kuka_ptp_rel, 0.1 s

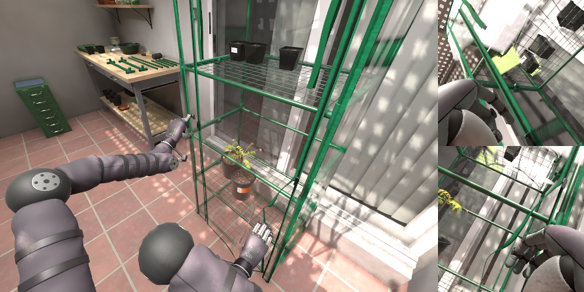R joints -66 82 -26 127 87 -74 20, 458 -143 611, 71 -36 -61, 43 -46 78, 64, tips 15 3 140, 21 82 140, 4 81 140, -12 82 136, -27 85 120. L joints 29 46 40 99 -39 -48 -18, 826 136 895, 85 -39 -34, -31 15 -94, 41, tips 15 -2 140, 15 -81 141, 7 -35 79, -9 -33 70, -22 -32 63. Torso joints 295. Camera 60 3 1354, 80 1 -60, 1 -100 0

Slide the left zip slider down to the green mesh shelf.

R: PTP_REL {A1 0.65, A2 -0.26, A3 0.05, A4 -0.39, A5 0.69, A6 0.25, A7 2.76}
R: GRIP(64.2)
L: PTP_REL {A1 -0.18, A2 0.70, A3 -0.12, A4 -0.36, A5 -0.15, A6 -0.14, A7 -0.10}
L: GRIP(40.8)
